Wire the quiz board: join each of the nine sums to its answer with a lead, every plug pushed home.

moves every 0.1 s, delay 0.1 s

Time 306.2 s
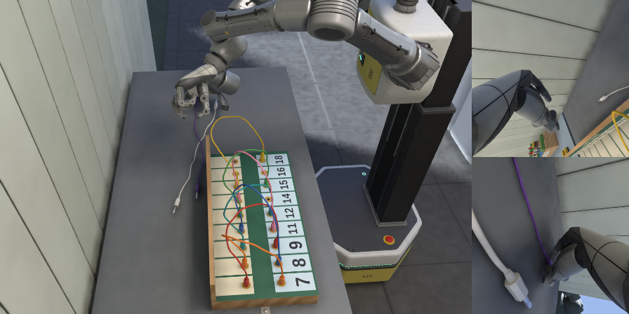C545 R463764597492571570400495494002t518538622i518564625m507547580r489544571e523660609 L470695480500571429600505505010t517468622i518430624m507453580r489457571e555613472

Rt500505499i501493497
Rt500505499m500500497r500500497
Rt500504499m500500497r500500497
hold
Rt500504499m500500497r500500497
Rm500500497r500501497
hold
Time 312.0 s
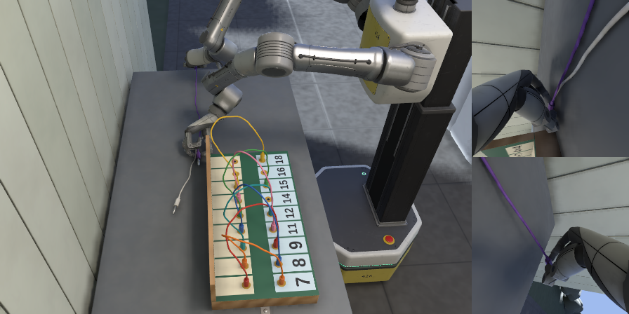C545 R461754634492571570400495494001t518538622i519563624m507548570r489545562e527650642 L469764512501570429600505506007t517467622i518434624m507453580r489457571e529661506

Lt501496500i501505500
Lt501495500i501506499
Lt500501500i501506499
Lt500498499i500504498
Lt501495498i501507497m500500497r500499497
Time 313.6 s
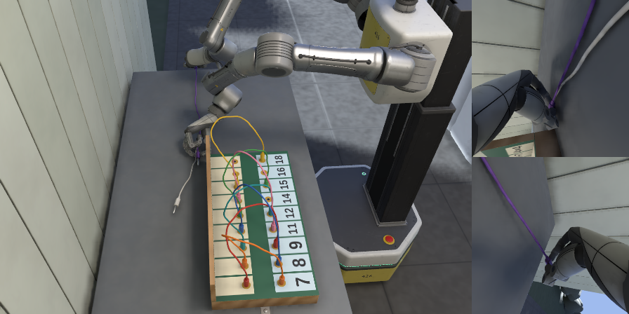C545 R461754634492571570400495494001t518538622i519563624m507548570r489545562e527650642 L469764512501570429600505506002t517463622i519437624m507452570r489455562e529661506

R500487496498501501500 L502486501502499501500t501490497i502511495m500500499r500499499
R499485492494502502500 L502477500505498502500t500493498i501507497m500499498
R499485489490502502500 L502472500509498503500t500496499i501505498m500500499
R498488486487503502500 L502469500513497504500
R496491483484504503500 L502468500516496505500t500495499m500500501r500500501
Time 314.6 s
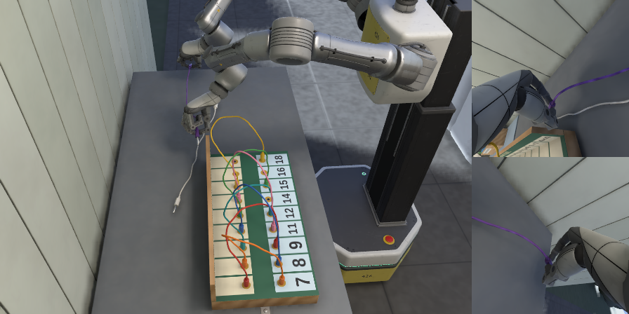C545 R456745620491594532402487512001t518538622i519563624m507548570r489545562e531646653 L470737513495594467596513523002t517463622i519438624m507452569r489454562e538636481

R495495489482504504500t500506497i501495498m500500499 L503470493517496506500t501494498i501505498m500500499r500500499
R495495488482505503500t500505498 L503470493517495505500
R495495488482505503500t500505498i501495498 L503470494517495505500t501495498m499500500
R495495487482504504500t500505499m500500501r500499501 L504471494517496506500m500500501r500500501e519491472
R496496486482504504500t500505498 L505471495517496506500
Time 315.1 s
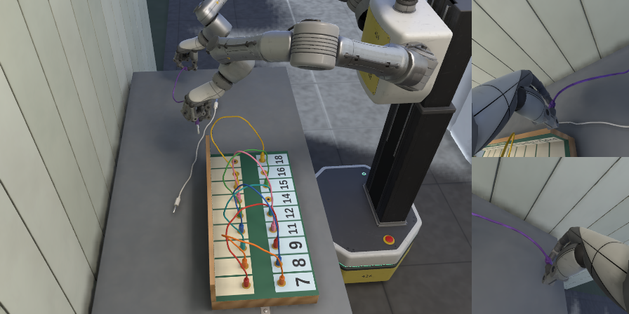C545 R452743612486599500404486525001t518538622i519563624m507548569r489546561e534649660 L471721511486599498593514535002t517463622i519438624m507452569r489454561e549629462

R496495486482505504500t500505498 L506471496517495506500
R496496485482505504500t500506498 L506472496517495506500m500500501
R496496484482504504500t500505499 L506473497517496506500
R497496484482504504500t500505498 L507473497518496506500t501494498i501506497
R497495483482505504500t500505498 L508474497517496505500t501495499i501505498
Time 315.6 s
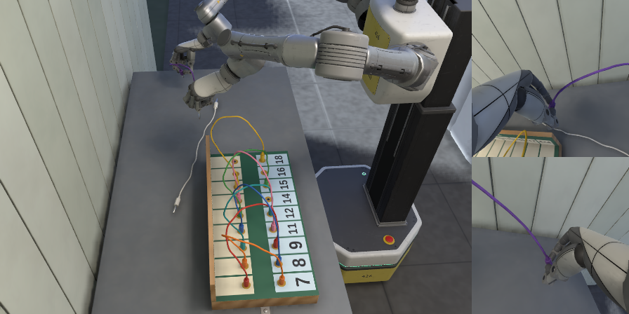C545 R449741602477592469408490537001t518538622i519563624m507548570r489545562e535655665 L473705511474592528588510547002t517463622i519438624m507452570r489454562e561627447

R497495482482505503500t500506498 L508474498517496505500
R497495483483504503500t500505499 L507475499517495506500
R498495483483504504500t500505499 L506477499516495506500
R499495485485504503500t500505498 L505480500514497505500i500505498e512502489
R499496488488503503500t500505498 L505484500512498504500
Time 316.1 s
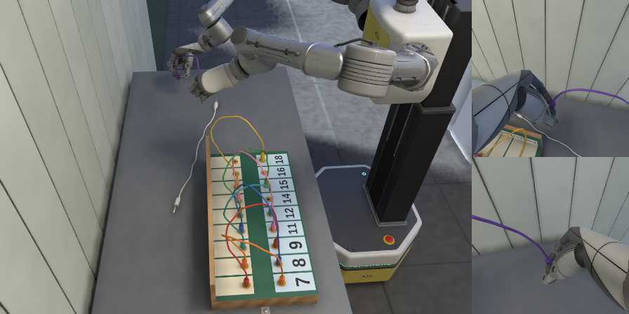C545 R447738592469577445412498547001t518538622i519563624m507548570r489545562e535663668 L476692511462577551583503556002t517463622i519438624m507452570r489454562e571628437

R499497491491502502500t500505498 L504488500509498503500
R500498494494502501500t500505498 L503492500506498502500
R501499497497501501500t500505498e498503497 L502496500
R501499499t500505498m500500501
hold
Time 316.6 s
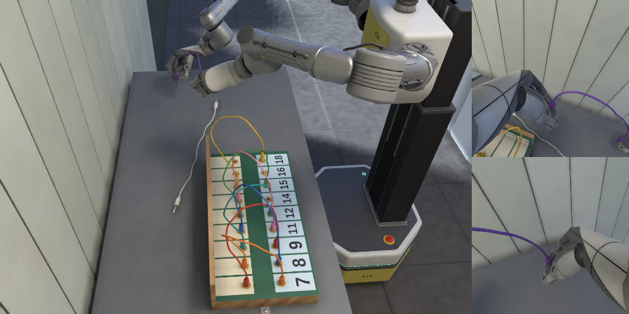C545 R446737588465571438413500549001t518538622i519563624m507548570r489545562e535666668 L476688511459571557581500558002t517463622i519438624m507452570r489454562e573629435

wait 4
L501499501
hold
hold
hold
B497501503
B488505511
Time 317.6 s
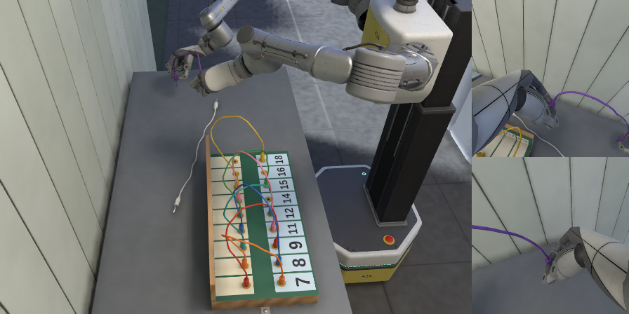C545 R446737588465571438413500549001t518538622i519563624m507548570r489545562e535665668 L476688511459571557581500558002t517463622i519438624m507452570r489454562e574629434

B475510521
B463514532
B453517541
B447520547
B443521549
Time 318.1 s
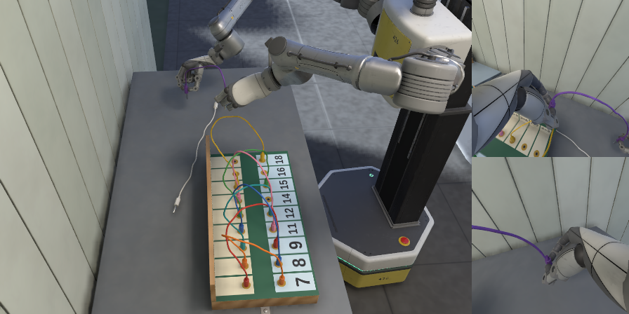C545 R463737561473571435408500539001t518538622i519563624m507548571r489545562e544665647 L502688487452571552574500567002t517463622i519438624m507452570r489454562e613629420

B444520549
B448519546
B454517541
B464513532
B476509522
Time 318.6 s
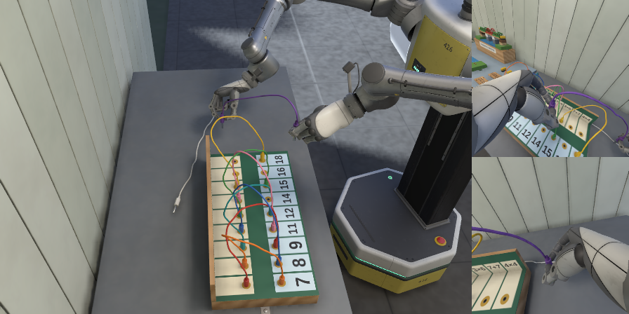C545 R495737522484571431403500523001t518538622i519563624m507548571r489545562e559666623 L547688457444571544562500579002t517463622i519438624m507452570r489454562e663629411

B489505510
hold
hold
hold
hold
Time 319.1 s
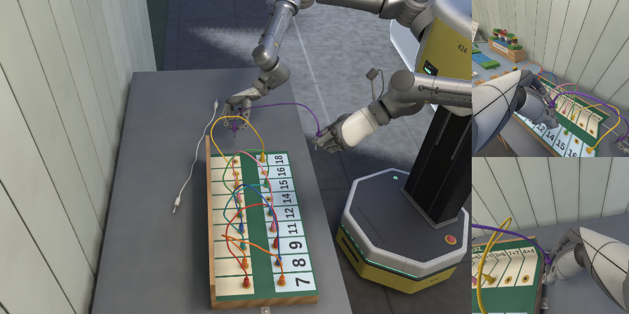C545 R500738517486571431402501520001t518538622i519563624m507548571r489545562e561666620 L552689453444571542559500580002t517463622i519438624m507452570r489454562e669629410

hold
hold
hold
hold
hold
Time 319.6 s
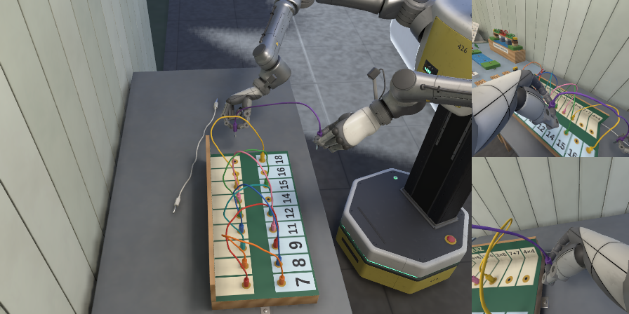C545 R500737517486571431402500520001t518538622i519563624m507548571r489545562e561665621 L553688453443571542559500580002t517463622i519438624m507452570r489454562e669629410

R502498501 L502498501
R502497501 L502499501
R501493501 L502504500
R500489501 L501511500
R499482501 L502520500
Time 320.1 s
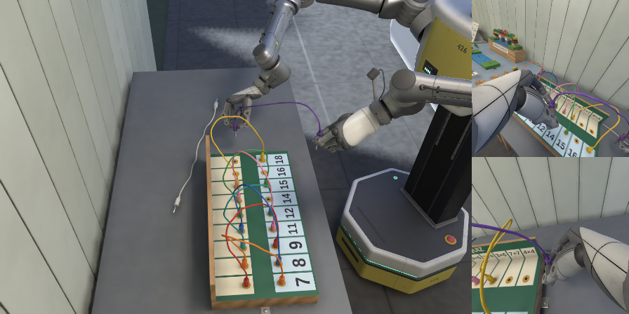C545 R501735517486571431402500520001t518538622i519563624m507548571r489545562e561664621 L553690453443571542559500580002t517463622i519438624m507452570r489454562e668630409

R499480503 L502527500
R497491505 L503535499
R495507505 L503541498e487519496
R497519494 L503545498e485522497
R500523481 L502546499i501506497e485526496
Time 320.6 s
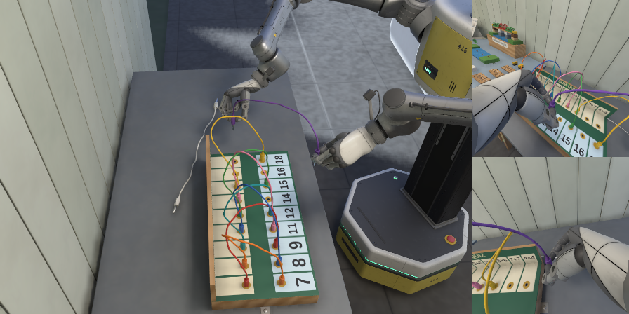C545 R498733519486571431402500520001t518538622i519563624m507548571r489545562e561664621 L554708452443571542560500580002t517463622i519438624m507452570r489454562e663639407

R503517469t500505498 L503546498t501494498i501507497m500500499e485529496
R504509463t500505498 L502545498t501495498i501506497r500500499e485530497
R505503460t500505499 L497542498e483531499
R505500461t500505499 L488537498t501494498i501506497e479527503
R505499464t500505499 L477525498t501493498i501507497m500500499
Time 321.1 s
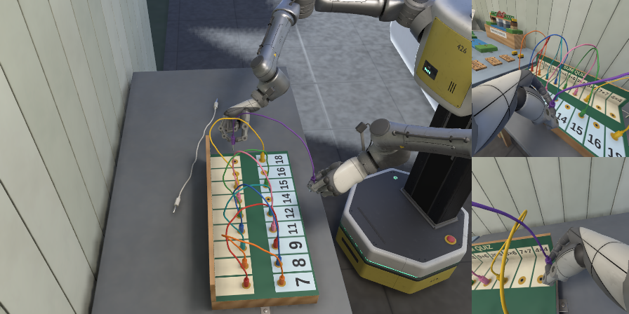C545 R499740500486571431402500520001t518538622i519563624m507548571r489545562e558670603 L553733451443571542560500580002t517463622i519438624m507452569r489454561e655654406

R504500469t500505498 L470513498t501492497i501508496r500500499
R503500475t500505498 L471504498t501491497i501509496
R503499481t500505498 L477500499t501490497i502510495m500500499
R503498486 L484498500t501490497
R502498491 L489498500t501491497i501508496r500499500
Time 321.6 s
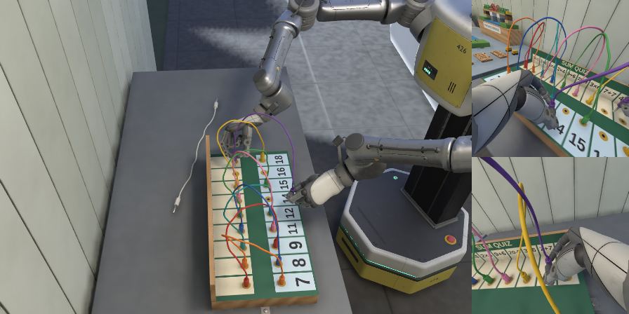C545 R500740485486571431402500520001t518538622i519563624m507548571r489545562e559672591 L539739450444571542560500580001t517463622i519438624m507452568r489454560e645658411

R502499494 L493499500t501494499i501505498
R501499497 L496499500t501495499i501504498m500500501r500500501
L498499500
Lm500500502r500501501
Lr500501501
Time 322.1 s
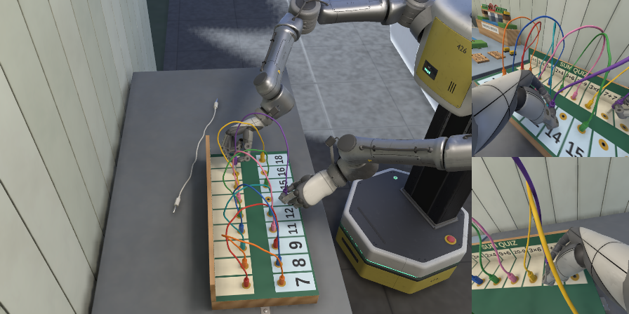C545 R501740482486571431402500520001t518538622i519563624m507548571r489545562e559672589 L535739449443571542559500580002t517463623i519438624m507452569r489454561e643659412

hold
R501499500
hold
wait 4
R501499502
hold
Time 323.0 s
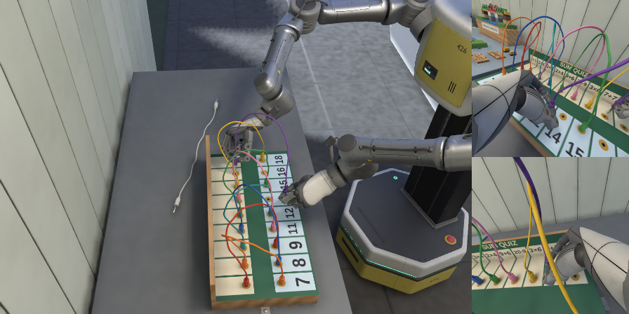C545 R501740482486571431402500520001t518538622i519563624m507548571r489545562e559673589 L535739449443571542559500580002t517463623i519438624m507452570r489455562e643659412

hold
hold
R502502502501500503500t500505498
R503504502502500505500t500505498i501494498m500500499
R503506501503500506500t500505498r500501499
R503505500502500505500t500505499
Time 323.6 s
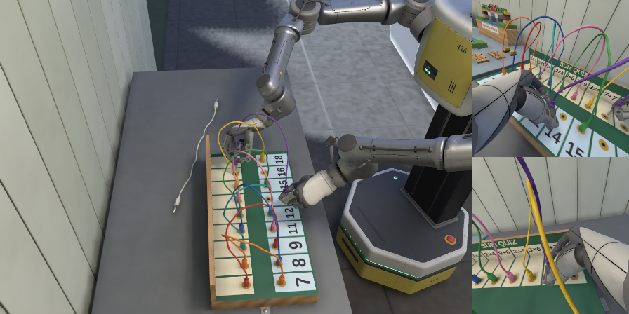C545 R501742483483571432402495520001t518538622i519563624m507548570r489545562e559674588 L535739449443571542559500580002t517463623i519438624m507452570r489455562e643659412

R502504501501500503500t500506499
R501503501t500506498m500500499
R501504501
R501504502
R501504502
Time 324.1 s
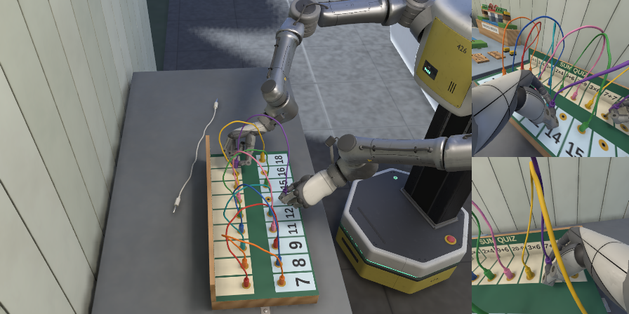C545 R501744483480572433402491520001t518538622i519563625m507548569r489546561e559675587 L535739449443571542559500580002t517463623i519438624m507452570r489455562e643659412

R500504501
L500499501
R501500501
hold
hold
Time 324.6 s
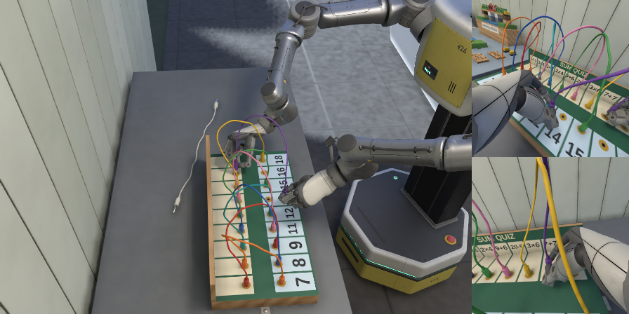C545 R501746483480572433402491520001t518538622i519563625m507548569r489546561e559676587 L535739449443571542559500580002t517463623i519438624m507452570r489455562e643659412

hold
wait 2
R501500501t500508497i501492496
R500502501t501510497i502490495m500501500
R500503501t501510497m500501499r500500499
R500503500t501510496
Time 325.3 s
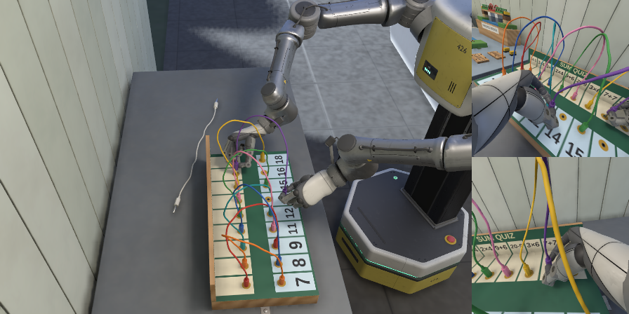C545 R501747483480572433402491520002t518538622i519563624m507548569r489546561e559677587 L535739449443571542559500580002t517463623i519438624m507452570r489455562e643659412

R500504500t501512496i502488494
R501504500t501515495i502486493
R501504501t501517494i502484492
Rt502519492i503483491
R500503501t502521491i504482490
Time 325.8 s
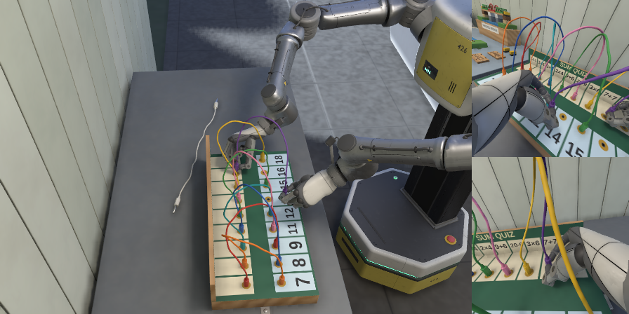C545 R501748482480572433402491520001t518538622i519562624m507549568r489546560e559678586 L535739449443571542559500580002t517463623i519438624m507452570r489455562e643659412

Rt502522490i504481490
Rt502522490
Rt502522490
Rt503526487i505478486
Rt505537478i508469476
Rt505538477i508467475
R499504501t505539476
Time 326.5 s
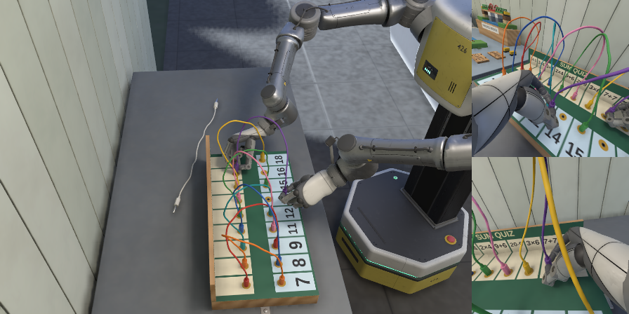C545 R501748482480572433402491520001t518538622i519562623m507549568r489546560e559678586 L535739449443571542559500580002t517463623i519438624m507452570r489455562e643659412

R499506501t505538476i508467474
R499509501t505538476
R499511500t505538476
R499512500t505538477 L500500501
R498515500t505537478
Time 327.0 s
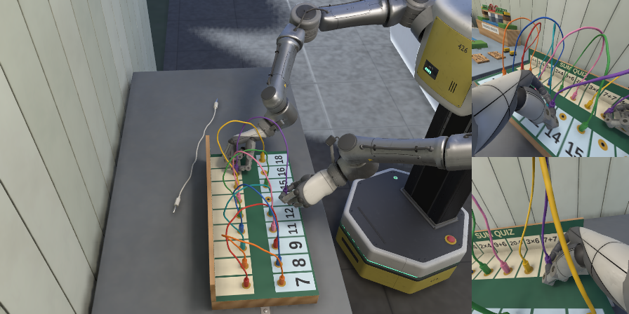C545 R502750482480571433402491520000t518540621i519564623m507549568r489546560e560680586 L536739449443571542559500580002t517463623i519438624m507452570r489455562e643659412

R498517500t505536479i509464473e502510490
R498514500t505536479
R499511500t505536479
R498511500501500501500t505536479i509464473
Rt505536479
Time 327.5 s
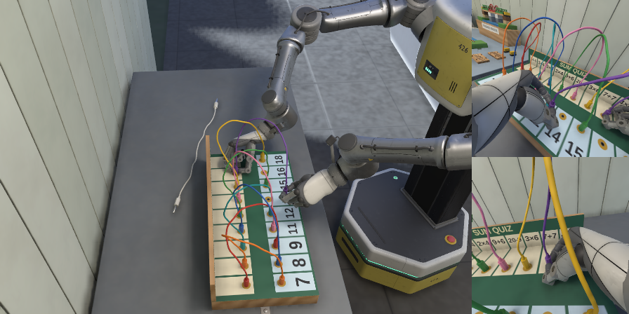C545 R502753482480572433402491520000t518540621i519564622m507549568r489546560e560681584 L536739449443571542559500580002t517463623i519438624m507452570r489455562e643659412

Rt505536480
R499510500t503528486i506471482
R500505501t501510497i502489496 L500496501500498500500
R501501501t500499500i500500501 L500490502500496500500e498491503
R502501501i500501500 L501483504500494500500
R503500502t500499500 L503478506500492500500
R504497507t500499500i500501500 L505475510500489500500
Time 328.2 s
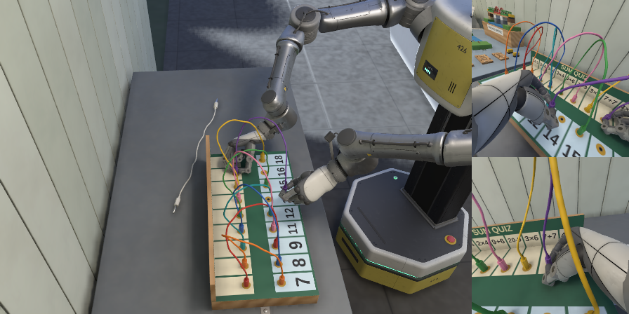C545 R501753482480572434402491520002t518538621i519565623m507549568r489546560e560680585 L535734450440571538553500584002t517463623i519438624m507452570r489455562e643655413

R505492513t499497500i499503500 L505477513500487500500t502494498
R506487520500499500500i499503499 L505495516499486500500t502493497i501506497m500500499r500499499
R506482523499497498500t499496501i499503500m500499505r500498504 L505514517499485500500t502492497i501507497
R503477519499492496500t499496501m500498508r500497507 L501525513500486500500t502491497i501508497m500500498
R500472512499489495500i500501501m500498508r500498508 L495527507500488500500i501509496r500500499
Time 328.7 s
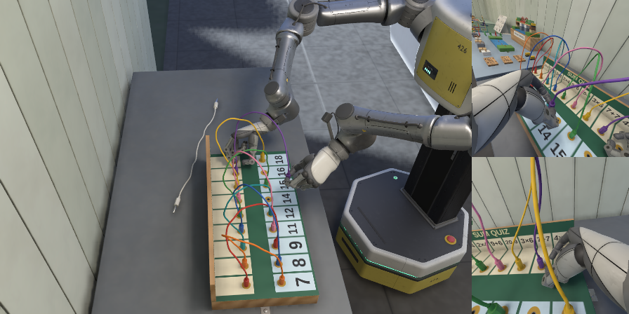C545 R504747491483572432402492516008t517535621i518569623m507548570r489545562e558673597 L538732456433571522531500595001t518462622i519438624m507452569r489454561e634657420

R497476506499489495500m500500506r500499506 L490521503500492500500
R495483502499491497500t500499500i500501500m500500505r500500504 L487511501500495500500t502495498i501505498e483510515
R494490500499493498500m500500502 L488505500t502496498i501504498
R495496501499495498500m500500502 L490501500t502495498i501505498m500500501r500500501
R496499501499497499500r500500501 L494500500t502495499m500500502
